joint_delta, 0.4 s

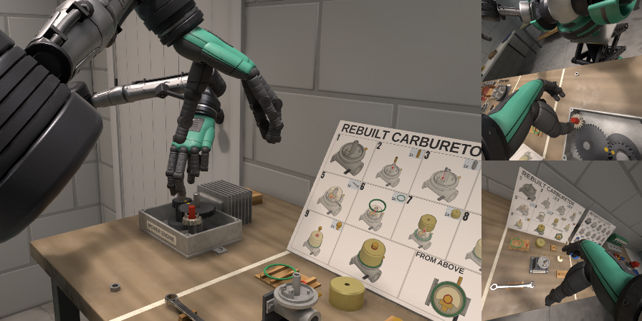R joints 151 34 -84 100 -84 98 -113, 483 -56 308, 0 0 -100, 100 0 0, 96, tips 15 -12 123, 21 106 124, 4 106 125, -13 107 122, -28 104 102. L joints 143 61 -110 93 143 -99 -81, 465 248 150, -2 5 -100, 47 88 4, 57, tips 15 -11 125, 24 -83 125, 6 -83 125, -10 -40 64, -21 -39 59. Torso joints 115. Base. Camera 362 -631 419, 23 94 -24, 97 -24 1

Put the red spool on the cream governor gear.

R499500499500499499500500 L556534537575558496584503t500501500i500499500m500499500r500499502l500500501 B500500500
